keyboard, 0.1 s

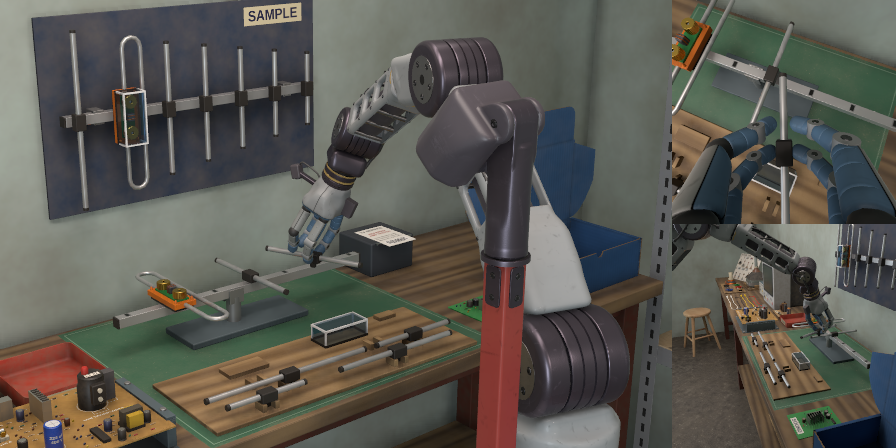R -56 647 1849, -37 91 20, 47 0 88, 14, tips 18 -15 147, 18 15 146, -18 16 147, -18 -16 147. Base. Camera 806, 0 31 95, 100 0 0

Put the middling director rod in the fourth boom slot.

> a9 f1 w9 e5 middle 0 -1 0 ring 0 1 -1
